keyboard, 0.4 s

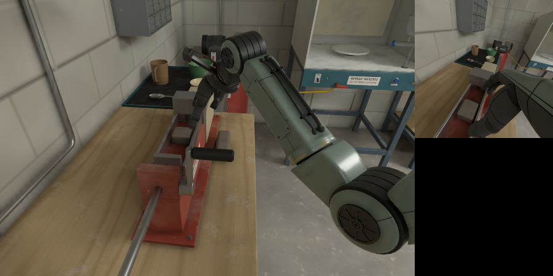R -33 344 651, -43 90 5, 13 1 99, 91, tips 19 1 149, 31 112 150, 8 111 150, -13 49 79. Camera 565, 0 55 83, 100 1 0

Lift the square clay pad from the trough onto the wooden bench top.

> a10 f4 w10 l1 z2
